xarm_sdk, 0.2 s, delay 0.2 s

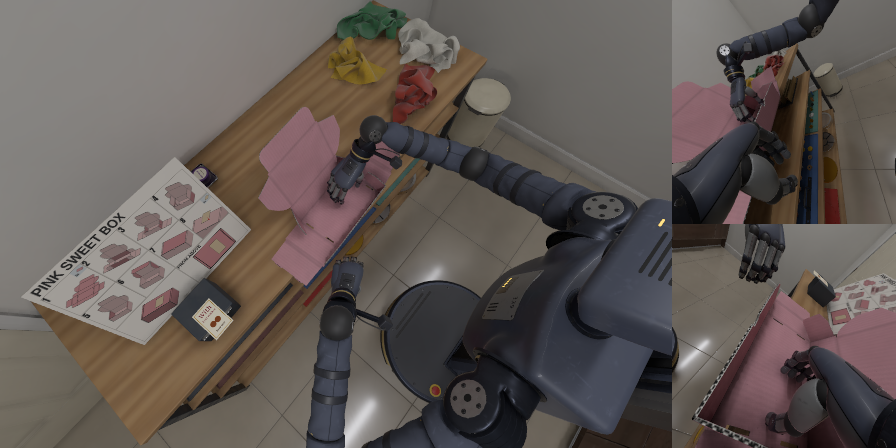R 593 -51 877, 1 0 -100, 7 100 0, 60, tips 15 9 124, 21 84 125, 4 85 125, -12 85 122, -27 87 109. L 408 147 892, 8 -15 -99, -47 86 -17, 24, tips 15 -27 124, 21 -66 125, 4 -66 125, -13 -67 121, -28 -69 110. Base. Camera 311 287 1749, 26 -25 -93, -76 -65 -4
right.set_servo_cartesian([592.7, -50.7, 877.0, 180.0, 0.9, 175.8])
right.set_gripper_position(534)
right.move_thumb(15.0, 9.4, 124.3)
right.move_index(20.8, 84.1, 125.0)
right.move_middle(4.2, 85.2, 124.9)
right.move_ring(-12.5, 84.9, 121.6)
right.move_little(-27.2, 86.6, 108.8)
left.set_servo_cartesian([408.4, 147.2, 891.6, -170.1, 0.0, -151.2])
left.set_gripper_position(214)
left.move_thumb(15.2, -27.0, 124.3)
left.move_index(20.8, -66.5, 125.0)
left.move_middle(4.5, -65.9, 125.2)
left.move_ring(-12.6, -67.2, 121.4)
left.move_little(-27.6, -68.6, 109.5)
base.move(0.0, 0.0, 0.0)

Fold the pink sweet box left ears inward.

right.set_servo_cartesian([592.3, -52.0, 860.8, 180.6, 0.1, 175.9])
right.set_gripper_position(565)
right.move_thumb(14.3, 9.4, 124.5)
right.move_index(20.8, 89.6, 124.9)
right.move_middle(4.1, 85.8, 125.8)
right.move_ring(-12.5, 85.1, 121.6)
right.move_little(-27.1, 86.7, 108.7)
left.set_servo_cartesian([411.2, 147.0, 886.8, -169.9, -0.1, -151.9])
left.set_gripper_position(213)
left.move_thumb(15.0, -27.6, 124.3)
left.move_index(20.8, -67.0, 125.4)
left.move_ring(-12.6, -67.2, 121.3)
left.move_little(-27.6, -68.8, 109.5)
